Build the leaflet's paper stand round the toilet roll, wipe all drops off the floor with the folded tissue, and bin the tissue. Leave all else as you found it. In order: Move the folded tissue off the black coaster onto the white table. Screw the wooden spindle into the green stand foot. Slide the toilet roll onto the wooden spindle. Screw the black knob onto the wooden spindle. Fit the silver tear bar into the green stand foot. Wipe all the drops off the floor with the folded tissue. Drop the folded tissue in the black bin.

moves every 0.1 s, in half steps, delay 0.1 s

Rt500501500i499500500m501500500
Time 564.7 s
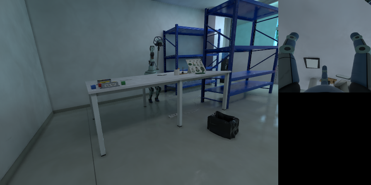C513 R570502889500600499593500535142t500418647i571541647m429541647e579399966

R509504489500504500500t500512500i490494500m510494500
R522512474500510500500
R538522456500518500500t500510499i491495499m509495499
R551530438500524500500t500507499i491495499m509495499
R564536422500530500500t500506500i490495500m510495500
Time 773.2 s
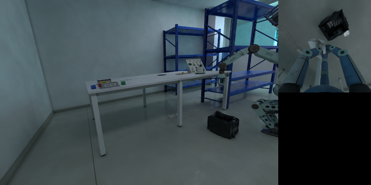C513 R767579638500600499448500415003t500492649i508506648m492505648e841474621

hold
hold
hold
hold
hold
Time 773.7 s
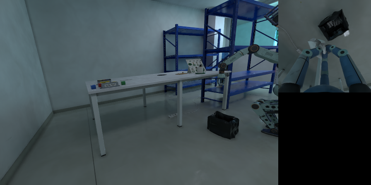C513 R767579638500600499448500415003t500492649i508506648m492505648e841474621

hold
hold
hold
hold
hold
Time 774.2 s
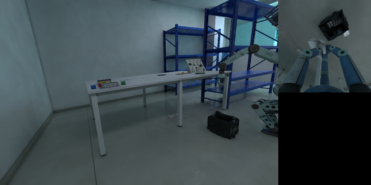C513 R767579638500600499448500415003t500492649i508506648m492505648e841474621

hold
hold
hold
hold
hold
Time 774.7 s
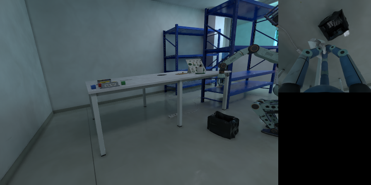C513 R767579638500600499448500415003t500492649i508506648m492505648e841474621

hold
hold
hold
hold
hold
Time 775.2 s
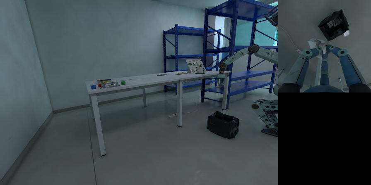C513 R767579638500600499448500415003t500492649i508506648m492505648e841474621

hold
hold
R513512493496504498500
R526526484494508497500
R544542474490512496500
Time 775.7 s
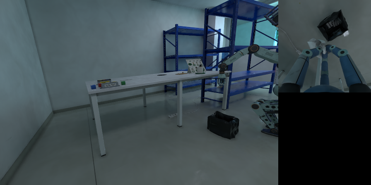C513 R770582636501600497445498416003t500492649i508506648m492505648e842474621

R557554465486516494500
R570566458483522491500
R578572454482522490500t500509495i493494495m509494495
R582574453485516490500t500510495i492493495m510494495
R583576451489510488500t500511495i491493494m511493494
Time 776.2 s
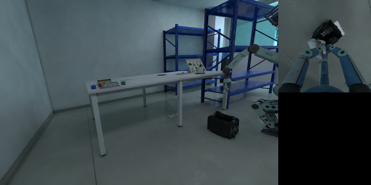C513 R789600625507598483431492428003t500492649i508506648m492505648e843474624

R581576448495506489500t500512494i490493494m512493493
R579576450496506487500i489492493m513492493
R580576451496504487500t500513493m513492492
R580576451496504487500t500512494i490492494m512493493
R578572451497504489500t500509496i493494496m509494496
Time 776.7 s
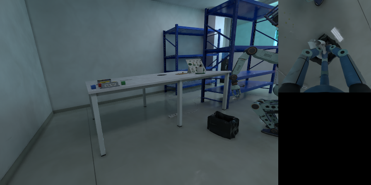C513 R811620611517596478427497431003t500492649i508506648m492505648e838482624

R573568452497502489500t500508496i494495496m508495496
R563558462497502491500t500509495i493494495m509494495
R549548470499502493500t500509496i494495496m508495496
R537534478499502496500
R524522485500502497500
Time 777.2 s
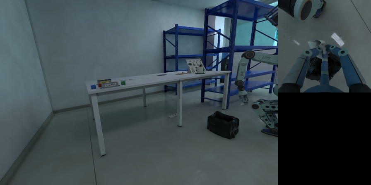C513 R827635602524594476426502433003t500492649i508506648m492505648e833492623

R513512493
R503504497
hold
hold
hold
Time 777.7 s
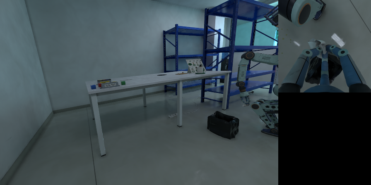C513 R829637601524594476425502433003t500492649i508506648m492506648e833493623

hold
hold
hold
hold
hold
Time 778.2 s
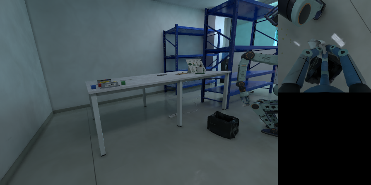C513 R829637601524594476425502433003t500492649i508506648m492506648e833493623

hold
hold
hold
hold
hold
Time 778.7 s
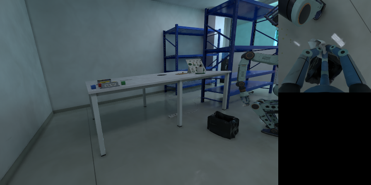C513 R829637601524594476425502433003t500492649i508506648m492506648e833493623

hold
hold
hold
hold
hold
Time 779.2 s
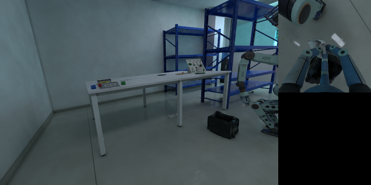C513 R829637601524594476425502433003t500492649i508506648m492506648e833493623

hold
hold
hold
hold
hold
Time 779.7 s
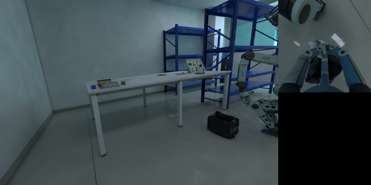C513 R829637601524594476425502433003t500492649i508506648m492506648e833493623

hold
hold
hold
hold
hold
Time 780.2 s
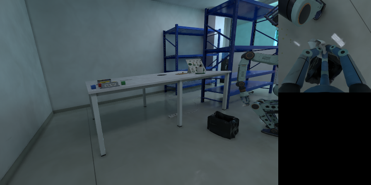C513 R829637601524594476425502433003t500492649i508506648m492506648e833493623

hold
hold
hold
hold
hold
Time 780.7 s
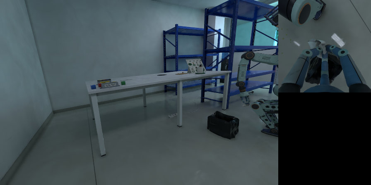C513 R829637601524594476425502433003t500492649i508506648m492506648e833493623

hold
hold
hold
hold
hold
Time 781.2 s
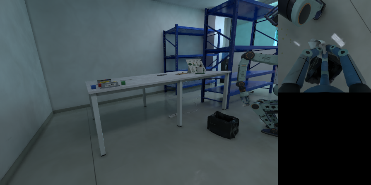C513 R829637601524594476425502433003t500492649i508506648m492506648e833493623

hold
hold
hold
hold
hold
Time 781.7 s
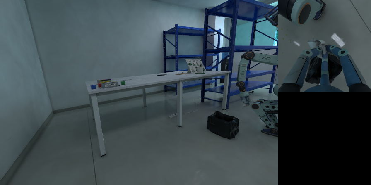C513 R829637601524594476425502433003t500492649i508506648m492506648e833493623

hold
hold
hold
hold
hold
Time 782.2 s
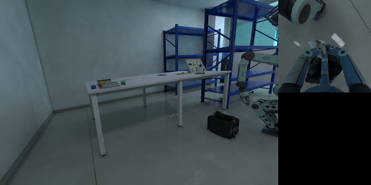C513 R829637601524594476425502433003t500492649i508506648m492506648e833493623

hold
hold
hold
hold
hold
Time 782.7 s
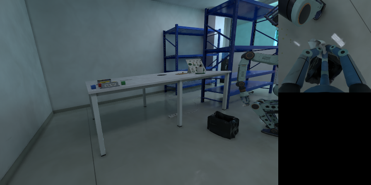C513 R829637601524594476425502433003t500492649i508506648m492506648e833493623

hold
hold
hold
hold
hold
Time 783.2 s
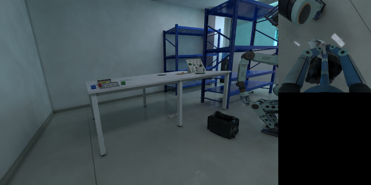C513 R829637601524594476425502433003t500492649i508506648m492506648e833493623

hold
hold
hold
R501502501
R504516513499504499500
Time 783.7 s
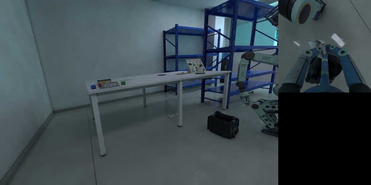C513 R829637601524594476425502433003t500492649i508506648m492506648e833493623

R508536528501508499500
R513554543503514497500
R514566553504518499500
R517576561504520499500i493494496m508494495
R520580564504520499500
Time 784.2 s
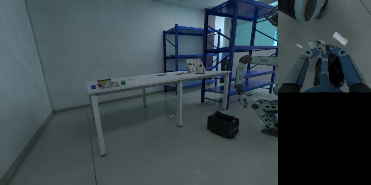C513 R832652613523594475417505444003t500492649i508506648m492506648e834507633

R520582564506520500500t500510495i492494495m509494494
R518582566508518503500i491493495m510493494
R518580566508518503500t500511494i490493494m511492493
R520580564508518503500t500512494i489492493m512492493
R518582563510516504500i488491493m513491493
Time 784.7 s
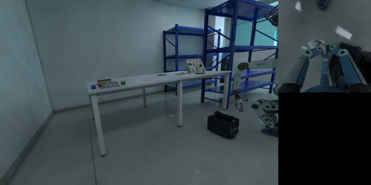C513 R837674631518595476409507460003t500492648i508506648m492506648e840528645

R520582564511516506500m513491492
R518580563511516506500
R520580564513514507500
R520580564514514509500
R518582566514514509500
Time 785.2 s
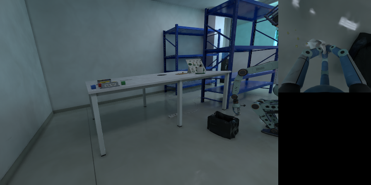C513 R842696648509598483404504474003t500492649i508506648m492506648e851549651

R517582564517514509500
R518582563517512509500
R516582554518512510500
R514582544517510512500
R509574527517506512500
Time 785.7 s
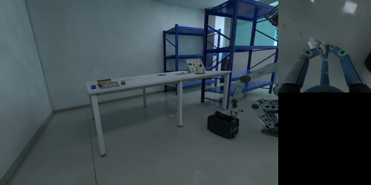C513 R846719664500600496401499485003t500492649i508506648m492506648e864572649

R505564514518502513500
R503546506515500510500
R501528501510500507500
R497514500t500511494i489493493m512492493
Rt500511495i490493494m511493494
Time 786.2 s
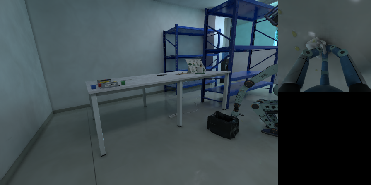C513 R846729666492600506401493486003t500492648i508506648m492506648e870584643

Rt500508496i493495496m507495496
hold
hold
hold
hold
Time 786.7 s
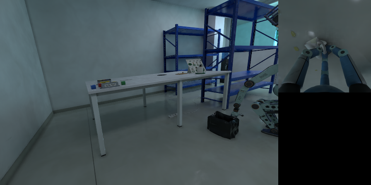C513 R846730666492599506401493486003t500492648i508506648m492506648e870584643

hold
R499502501
hold
R500500500
hold
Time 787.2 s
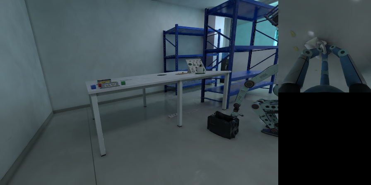C513 R846730666492599506401493486003t500492648i508506648m492506648e870585643

hold
hold
hold
hold
R500504500
